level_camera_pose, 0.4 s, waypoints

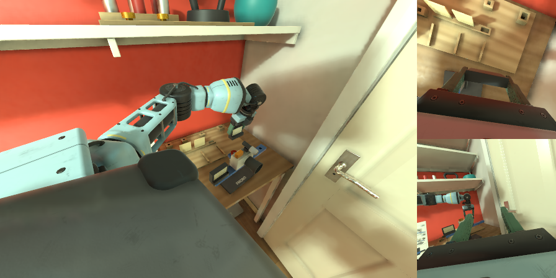R 366 354 -16, 5 -36 93, 100 1 -5, 62. L 142 408 590, -19 95 26, 82 1 57, 81. Base. Head 51 39. Camera 616, 0 63 78, 100 0 0
R591589246505464593600501495062 L536602397481595526582501557081 B500500500 E500500

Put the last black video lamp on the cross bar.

L558599385478594528580501560072
